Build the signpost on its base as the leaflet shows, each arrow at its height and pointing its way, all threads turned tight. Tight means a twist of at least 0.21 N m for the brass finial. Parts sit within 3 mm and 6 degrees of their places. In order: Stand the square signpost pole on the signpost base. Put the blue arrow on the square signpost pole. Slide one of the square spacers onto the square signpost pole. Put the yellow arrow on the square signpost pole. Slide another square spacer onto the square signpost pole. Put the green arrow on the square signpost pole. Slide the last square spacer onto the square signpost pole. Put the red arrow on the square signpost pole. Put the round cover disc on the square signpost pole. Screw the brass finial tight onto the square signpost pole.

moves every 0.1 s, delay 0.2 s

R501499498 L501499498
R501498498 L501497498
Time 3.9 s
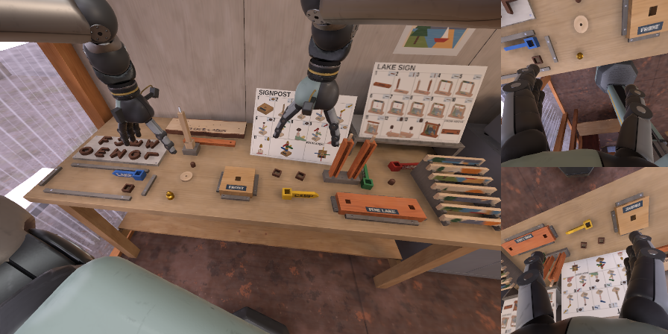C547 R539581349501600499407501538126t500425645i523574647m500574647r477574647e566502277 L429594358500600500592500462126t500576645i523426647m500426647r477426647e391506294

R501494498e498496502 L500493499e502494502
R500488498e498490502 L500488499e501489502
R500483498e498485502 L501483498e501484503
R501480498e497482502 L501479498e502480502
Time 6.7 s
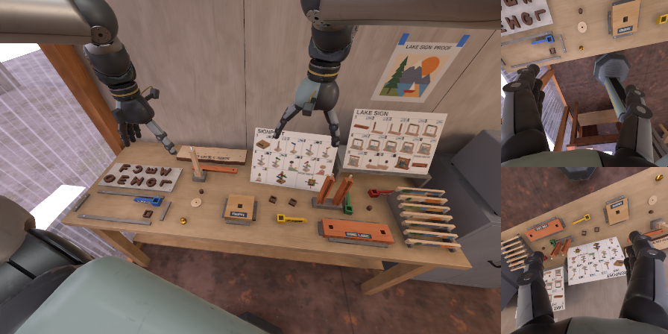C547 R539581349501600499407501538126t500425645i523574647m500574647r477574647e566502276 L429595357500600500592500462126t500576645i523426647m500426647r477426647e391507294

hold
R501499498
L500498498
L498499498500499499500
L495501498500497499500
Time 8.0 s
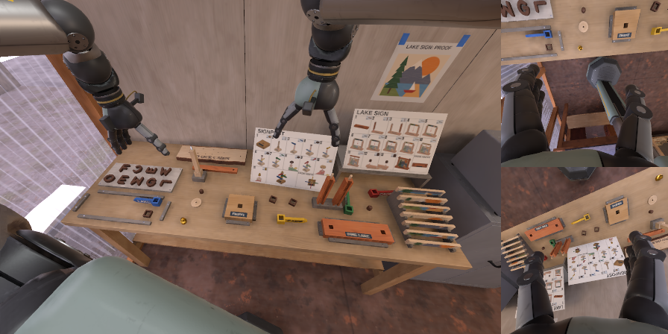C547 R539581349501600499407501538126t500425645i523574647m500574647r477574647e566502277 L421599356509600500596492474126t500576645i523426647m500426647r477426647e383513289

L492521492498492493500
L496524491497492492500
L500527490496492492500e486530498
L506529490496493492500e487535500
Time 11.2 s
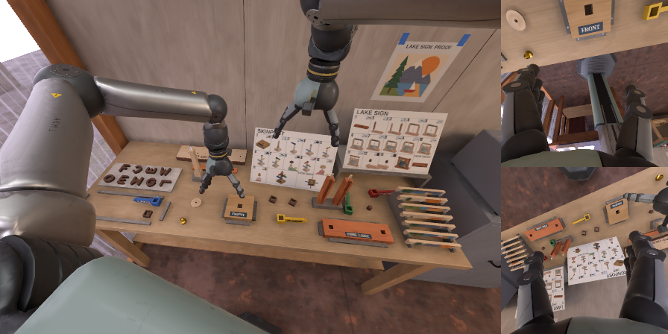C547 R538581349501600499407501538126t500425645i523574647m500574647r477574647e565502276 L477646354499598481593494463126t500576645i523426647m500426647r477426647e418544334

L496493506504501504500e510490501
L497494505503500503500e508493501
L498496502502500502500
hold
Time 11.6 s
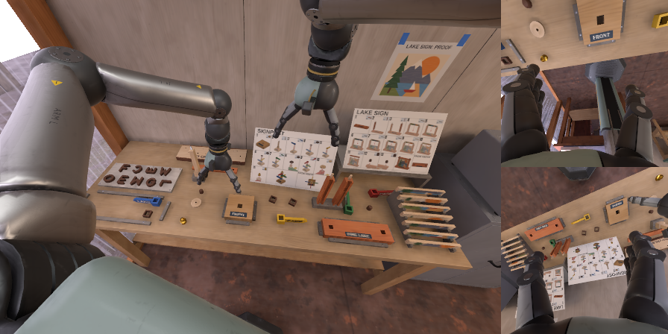C547 R538581349501600499407501538126t500425645i523574647m500574647r477574647e565502276 L475642359491599488592504461126t500576645i523426647m500426647r477426647e423538335

hold
hold
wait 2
L502498497
hold
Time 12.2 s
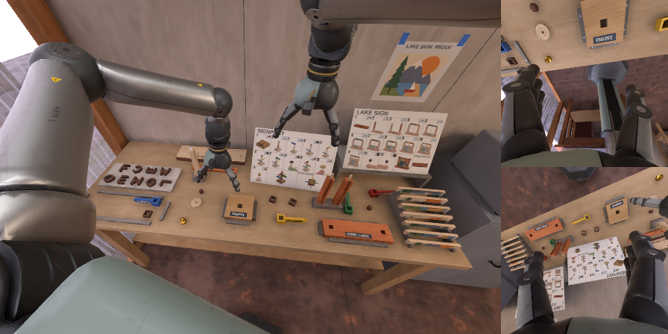C547 R538581349501600499407501538126t500425645i523574647m500574647r477574647e565502276 L474642360490599489592505462126t500576645i523426647m500426647r477426647e423537334

hold
hold
B502501502
B509505507
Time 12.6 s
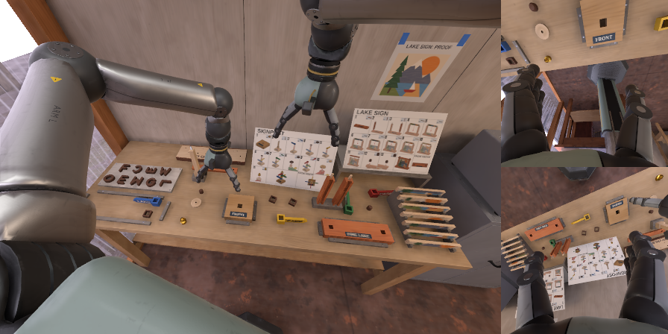C547 R538581349501600499407501538126t500425645i523574647m500574647r477574647e565502276 L474642360490599489592505461126t500576645i523426647m500426647r477426647e423537334

B518511513
B526517520
L498502503499500500500 B533521525
B540525530
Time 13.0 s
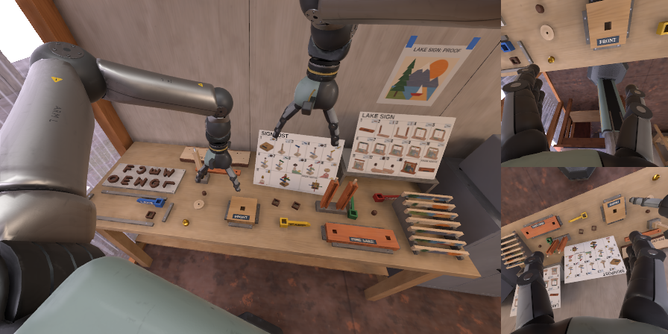C546 R538580350500600500407500538126t500425645i523574647m500574647r477574647e565503277 L474641361490599490592506462126t500576645i523426647m500426647r477426647e423538336

L499500500 B544528533
B546529535
B546529536
B545529535
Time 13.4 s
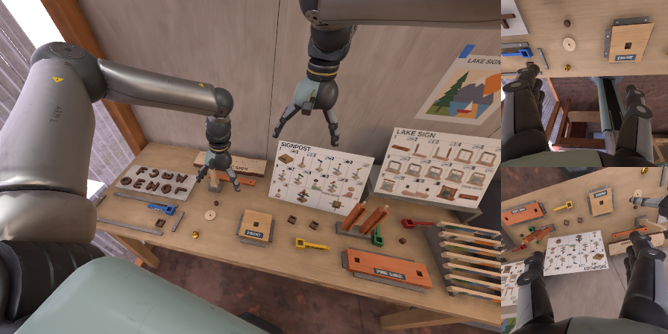C547 R538581349501600499407501538126t500425645i523574647m500574647r477574647e566503272 L474642360490599489592505461126t500576645i523426647m500426647r477426647e425537332

L500498497 B542527532
B538524529
B531520525
B524515519
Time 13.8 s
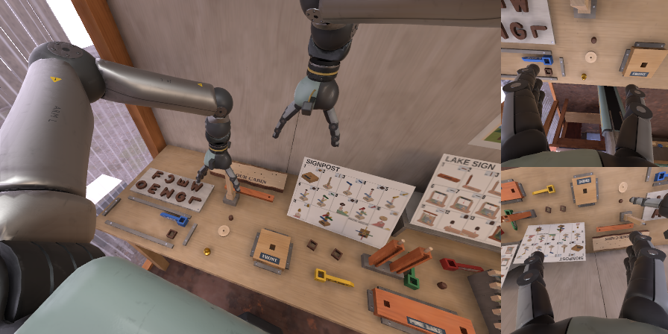C547 R538581349501600499407501538126t500425645i523574647m500574647r477574647e566502275 L474642359490599489592505461126t500576645i523426647m500426647r477426647e423537333

B517510513
hold
hold
hold
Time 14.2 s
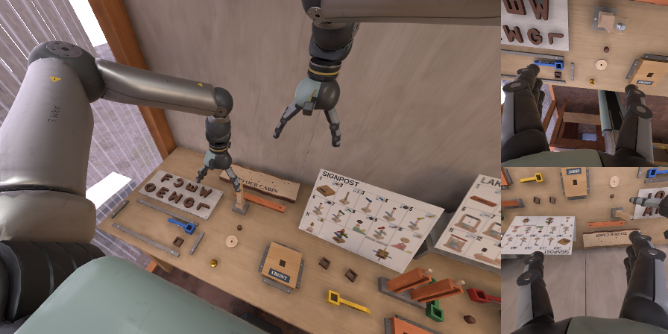C547 R539581348501600499407501538126t500425645i523574647m500574647r477574647e567502273 L475642358490599489592505461126t500576645i523426647m500426647r477426647e424537332

hold
hold
hold
hold
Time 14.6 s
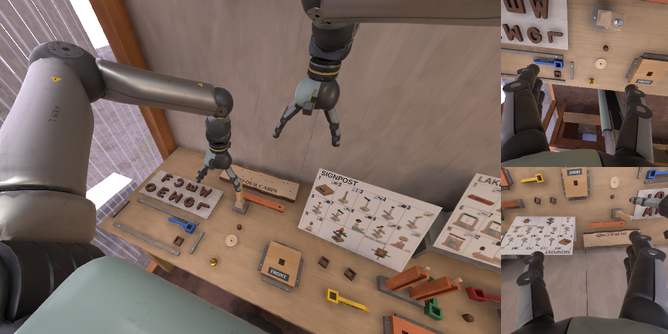C546 R538580349501600499407501538126t500425645i523574647m500574647r477574647e565502277 L474641360490599489592505461126t500576645i523426647m500426647r477426647e422537336

hold
hold
hold
L508496504t500499500i500501500m500501500r500501500
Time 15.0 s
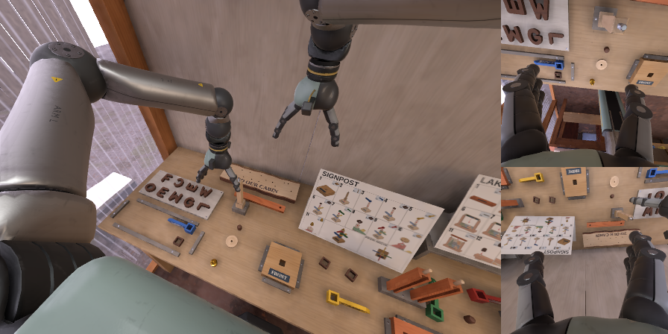C547 R538581349501600499407501538126t500425645i523574647m500574647r477574647e566502276 L474642359490599489592505461126t500576645i523426647m500426647r477426647e423537334

L516495514t500495500i500505500m500505500r500505500
L523493521t500492500i500508500m500508500r500508500
L527493524t500490500i500510500m500510500r500510500
L527496523501500500500t500490500i500510500m500510500r500510500
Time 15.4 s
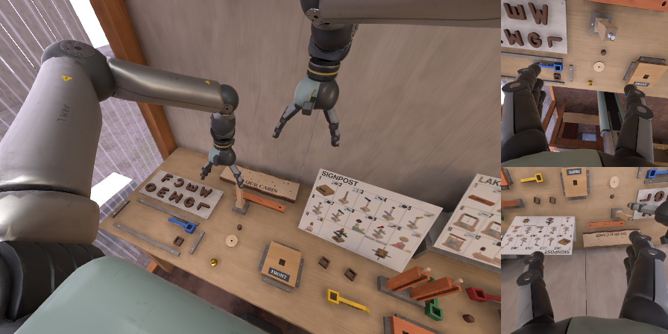C547 R538581349501600499407501538126t500425645i523574647m500574647r477574647e566502277 L479640364490599489592505462126t500573645i523429647m500429647r477429647e427537336

L524501519t500491500i500511500m500511500r500511500
L515508511t500493500i500511500m500511500r500511500
L505514502t500494500i500511500m500511500r500511500
L500511499501500500500t500494500i500511500m500511500r500511500
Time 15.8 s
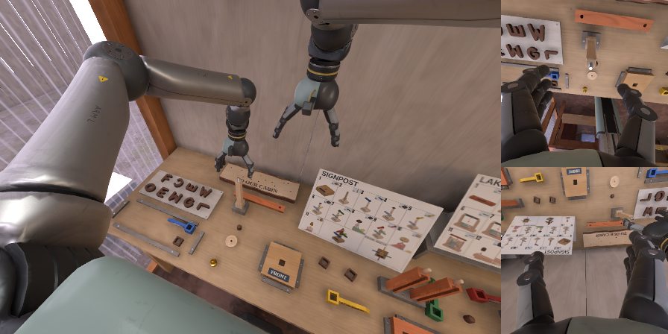C547 R538581349501600499407501538126t500425645i523574647m500574647r477574647e565502276 L490640373490599489592505462102t500562645i523442647m500442647r477442647e441538338

Lt500493500i500511500m500511500r500511500
Lt500492499i500511500m500511500r500511500
Lt500491499i500512500m500512500r500512500
Lt500490500i500512500m500512500r500512500
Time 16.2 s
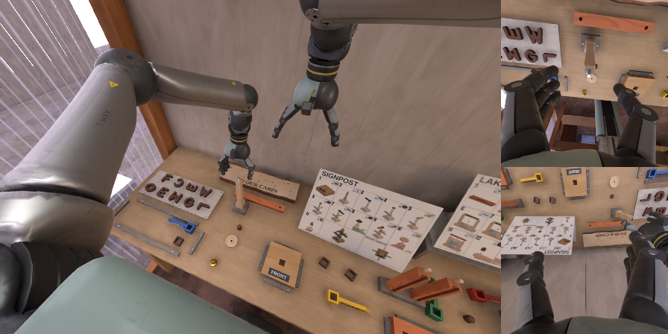C547 R538581349501600499407501538126t500425645i523574647m500574647r477574647e565502276 L490644373490599489592505462083t500555646i523455647m500455647r477455647e444541339

Lt500490500i500512500m500512500r500512500
Lt500490500i500505500m500505500r500505500
Lt500490500i500505500m500505500r500505500
Lt500490500
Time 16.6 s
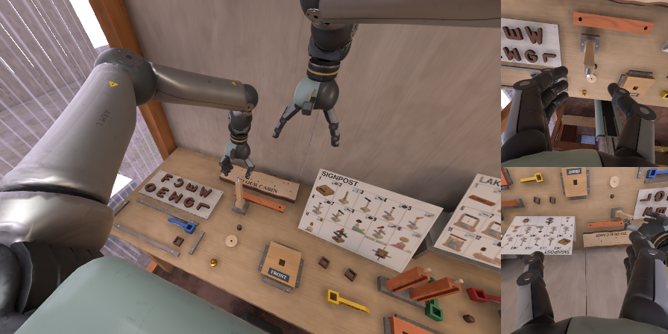C547 R538581349501600499407501538126t500425645i523574647m500574647r477574647e565502276 L490644374490599489592505462057t500544645i523469647m500469647r477469647e443541339

Lt500489500
Lt500497499i500503499m500503499r500503499
Lt500490498i500507499m500507499r500507499
Lt500498500i500501500m500501500r500501500
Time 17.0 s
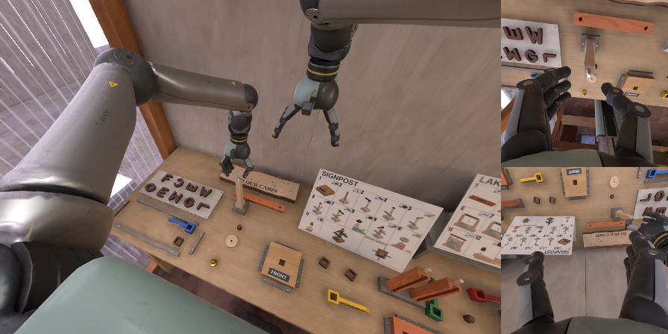C547 R538581349501600499407501538126t500425645i523574647m500574647r477574647e565502276 L490644373490599489592505462046t500535645i523471647m500471647r477471647e444541339

Lt500498500i500501500m500501500r500501500
L501501498t500499500i500497500m500497500r500497500
L502508497t500499500i500498500m500498500r500498500
L503515496
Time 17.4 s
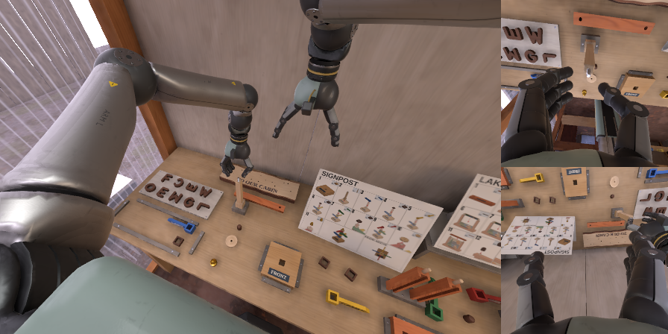C547 R538581349501600499407501538126t500425645i523574647m500574647r477574647e565502276 L490644374490599489592505462039t500531645i523474646m500474646r477474646e443541339

L504520496
L503523496
L501525496500501500500
L500524497t500499500i500502500m500502500r500502500
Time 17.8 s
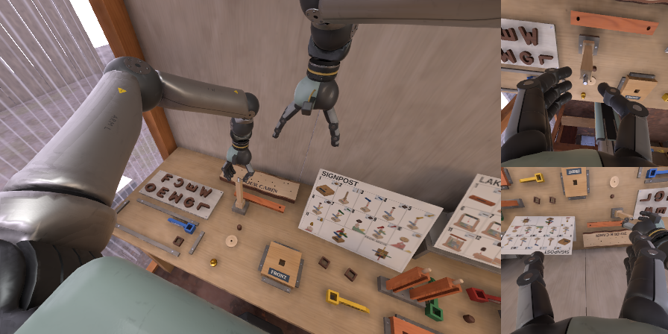C547 R538581349501600499407501538126t500425645i523574647m500574647r477574647e565502276 L492652373490599489592505461040t500530645i523472646m500472646r477472646e445544340

L500521497i500501500m500501500r500501500
L500516497t500494499i500503500m500503500r500503500e503519501
L500512497t500498500i500501500m500501500r500501500
L499509498t500496500i500502500m500502500r500502500
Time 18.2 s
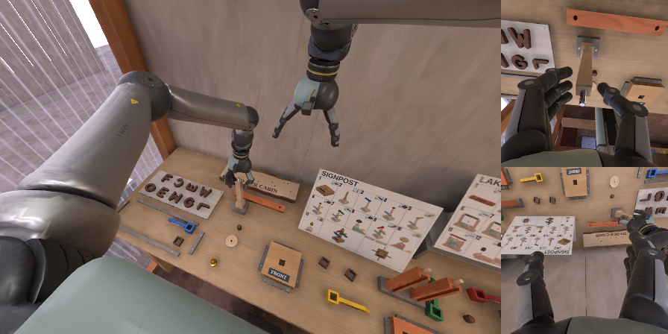C547 R538581349501600499407501538126t500425645i523574647m500574647r477574647e565502276 L492663372490599489592505461038t500529644i523474646m500474646r477474646e447553341

L500504498t500500501i500499500m500499500r500499500
hold
Li500499500m500499500r500499500
Lt500498500i500502500m500502500r500502500
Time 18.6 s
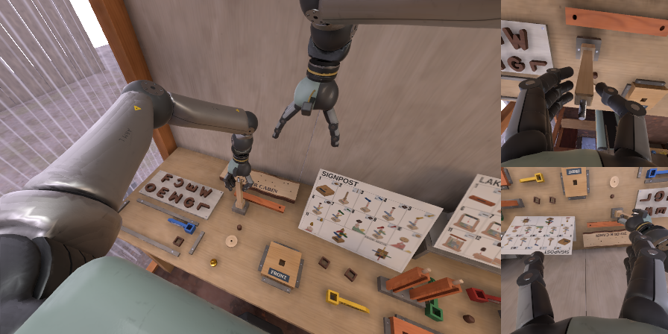C547 R538581349501600499407501538126t500425645i523574647m500574647r477574647e565502276 L491666371490599489592505461034t500527645i523475646m500475646r477475646e447555341

L500499499t500494500i500506500m500506500r500506500
Lt500491500i500509500m500509500r500509500
Lt500489500i500511500m500511500r500511500
Lt500494500i500505500m500505500r500505500
Lt500493498i500503499m500503499r500503499
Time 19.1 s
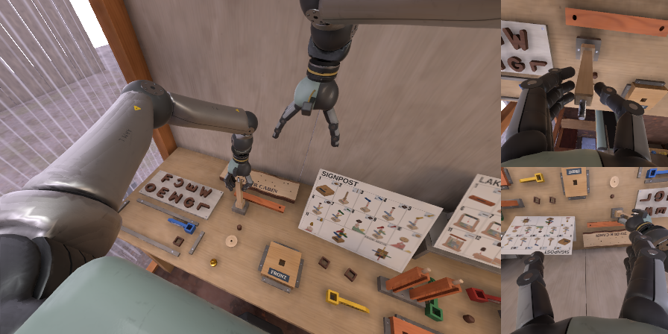C547 R538581349501600499407501538126t500425645i523574647m500574647r477574647e565502276 L491666372490599489592505461027t500523645i523478646m500478646r477478646e447555341

Lt500486494i500505498m500507497r500505498
Lt500478489i500510496m500512495r500509496
L501498498
L501494498t500480491i500512496m500515495r500507498
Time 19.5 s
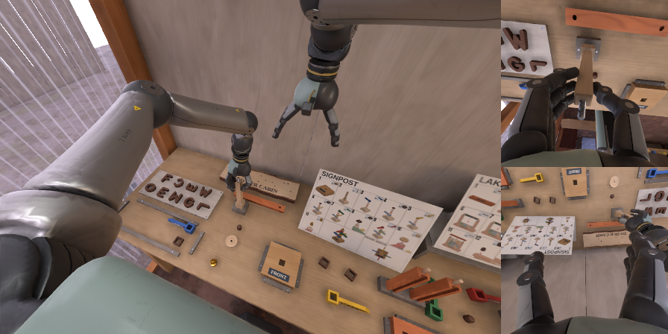C547 R538581349501600499407501538126t500425645i523574647m500574647r477574647e565502276 L491666372490599489592505461018t500518645i523483646m500482647r477485646e447555341

L501490498m500516495
L501487498
L500484498m500517494
L500481498
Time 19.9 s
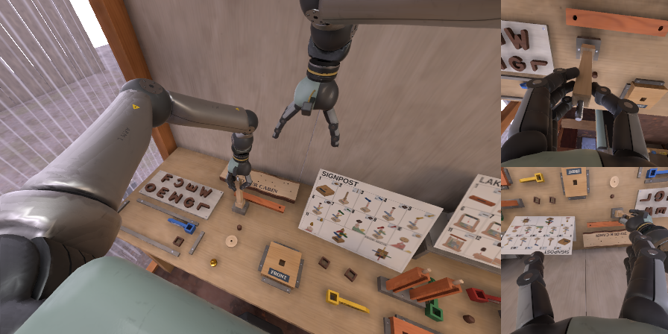C547 R538581349501600499407501538126t500425645i523574647m500574647r477574647e565502276 L492664372490599489592505461016t500515644i523484646m500481647r477494643e446554341

L501480498
L501483498
L501486498
L501492498
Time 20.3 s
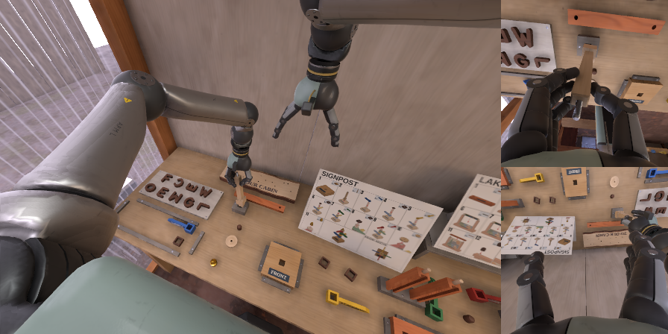C547 R538581349501600499407501538126t500425645i523574647m500574647r477574647e565502276 L491657372490599489592505461016t500514644i523484646m500481647r477495643e445550340

L500496498
hold
L500498499
hold
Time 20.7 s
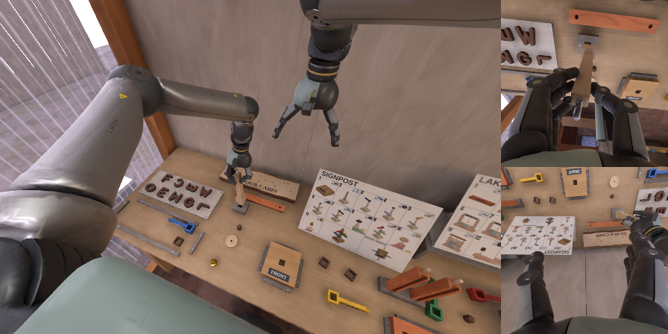C547 R538581349501600499407501538126t500425645i523574647m500574647r477574647e565502276 L491653372490599489592505461016t500514644i523484646m500481647r477495643e444548340

hold
R508503493500497500500 L502497488
R517507489500494500500 L504496478
R524511484501492501500 L507495470500500501500
R529513481501489501500 L510495464
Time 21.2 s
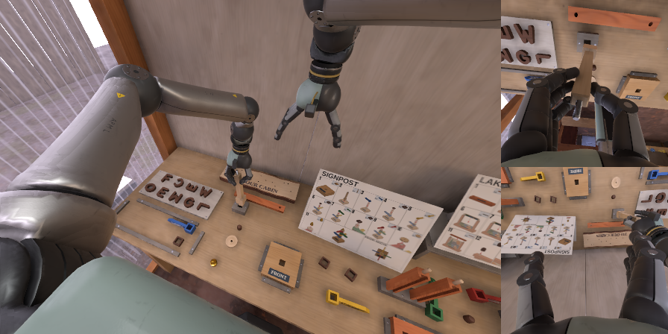C547 R541582348501600499406501535126t500425645i523574647m500574647r477574647e567502275 L492653369490599489592505461016t500514644i523484646m500481647r477495643e444548340

R535515479500486501500 L516495459
R538517477500482501500 L522495457t500483492i500513495m500518493
R543521474500478501500e537500481 L529496454500499501500
R546522473501475501500 L535496451e533493500
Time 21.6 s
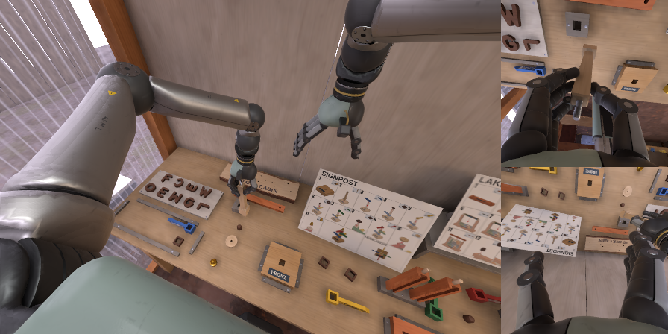C547 R553588340500600500401500517126t500425645i523574647m500574647r477574647e582501271 L497651354489599490592506461016t500514644i523484646m500481647r477495643e440547340

R549523471500472501500e539505478 L540496450500500501500e542489498
R551523470500470501500e545517481 L542495451500500501500e545495497
R550524470500470501500e546525482 L540496453500500501500
R550524471500469501500e541525480 L539497455500500501500
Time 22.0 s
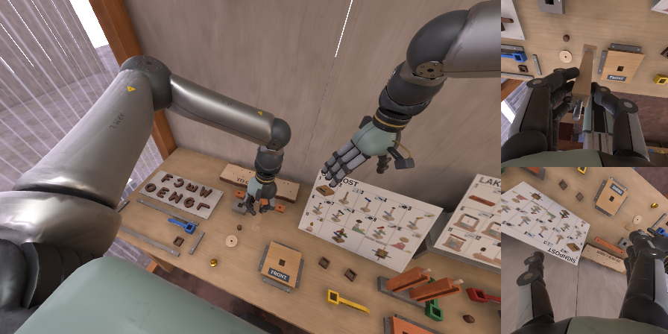C547 R576600327498600499404498472126t500425645i523574647m500574647r477574647e605504259 L514649330488599491592508461016t500515644i523484646m500481647r477495643e457544340

R549524471499469500500e537525479 L535499458500500501500
R548524471499470500500e531522479 L530500463e541495488
R546523472499472500500e525518479 L524502469500500500500e535494488
R544521473499474500500e523520480 L519505476e528502490
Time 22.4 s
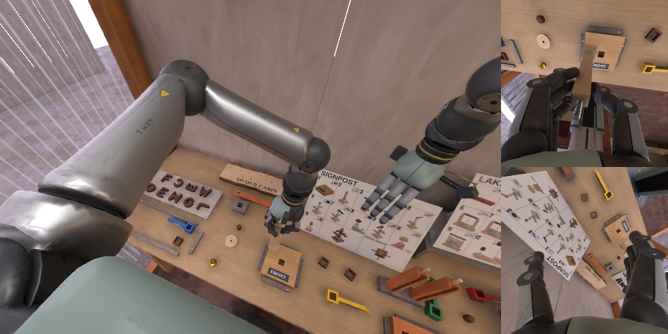C547 R595609316496600497423495436126t500425645i523574647m500574647r477574647e618512251 L527649314486599491592509461016t500515644i523484646m500481647r477495643e470545337

R539519476499478500500e518517482 L511510485
R535518479499482500500 L504513493
R529515483500486499500e513515486 L499509498
R524511485500489499500e512516489 L498503500
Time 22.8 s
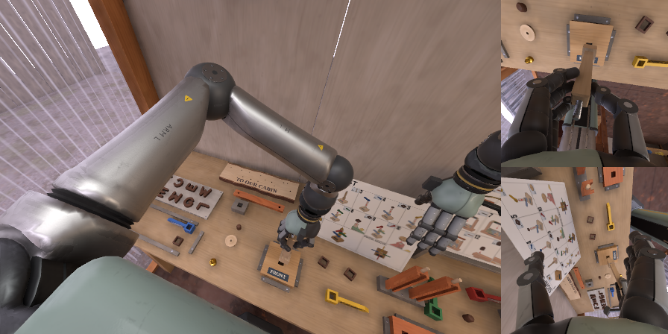C547 R614619306496600495451493413126t500425645i523574647m500574647r477574647e628520241 L534652305486599491592510461016t500515644i523484646m500481647r477495643e482545334

R519509487500492499500
R515507490500494499500
R507503494
R501500498
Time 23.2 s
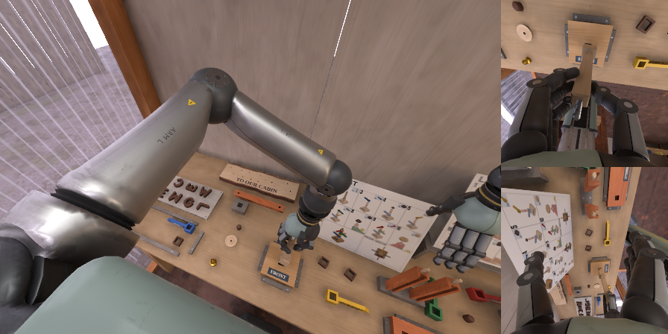C547 R625625299498600494467493406126t500425645i523574647m500574647r477574647e634526234 L535654305486599491592509461016t500515644i523484646m500481647r477495643e483547333

hold
R498499500
hold
hold
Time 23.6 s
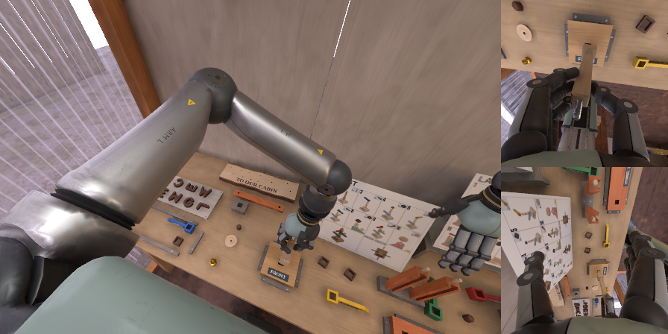C547 R626625299498600494467493406126t500425645i523574647m500574647r477574647e634526233 L535654305486599491592509461016t500515644i523484646m500481647r477495643e483547333

hold
hold
R498498499 L498499500
R497497499 L496499501
Lt500484493m500519493
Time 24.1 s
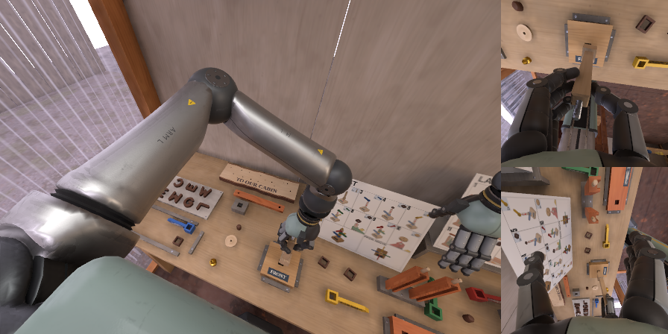C547 R626625298498600494467493406126t500425645i523574647m500574647r477574647e634526233 L535654305486599491592509461016t500515644i523484646m500481647r477495643e483547333

R497498499
hold
hold
L498500499501499500500
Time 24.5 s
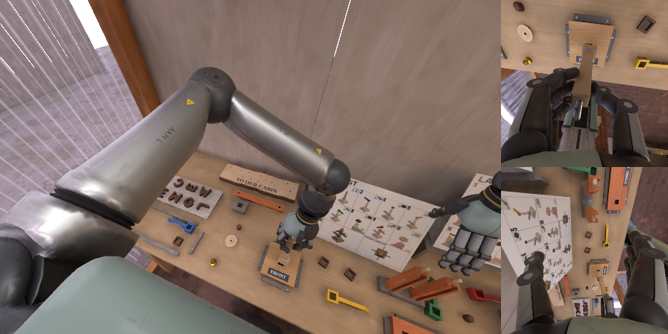C547 R626625298498600494467493406126t500425645i523574647m500574647r477574647e635526233 L534654305486599491592509461016t500515644i523484646m500481647r477495643e482547334

L497501499
L496501499500498500500
R498499499 L496501499500497500500
L497501499501497500500
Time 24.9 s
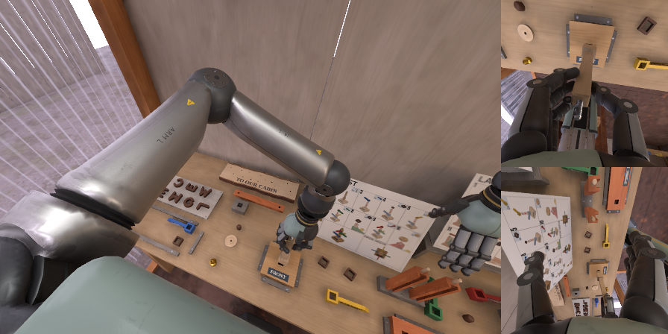C547 R626625298498600494467493406126t500425645i523574647m500574647r477574647e634526233 L534655305486599491592510463016t500515644i523484646m500481647r477495643e482547334

L497501499
hold
hold
hold
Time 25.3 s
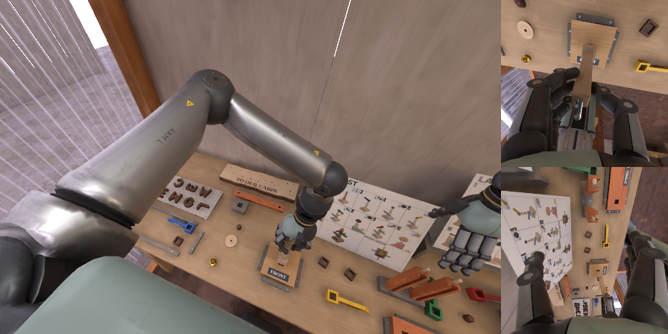C547 R626625298498600494467493406126t500425645i523574647m500574647r477574647e635526233 L533656305486599491593510466016t500515644i523484646m500481647r477495643e482548334

L499501501500499500500
L499503502499498500500
L498504501
L498504500
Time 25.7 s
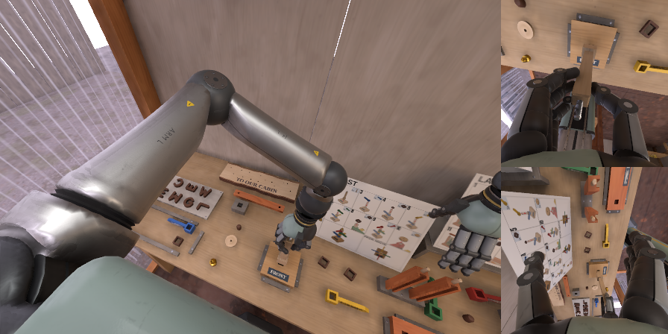C547 R626625298498600494467493406126t500425645i523574647m500574647r477574647e634526233 L533656306486599491594510467016t500515644i523484646m500481647r477495643e481548334

L499504499
L499504499
L498504499
L498504499
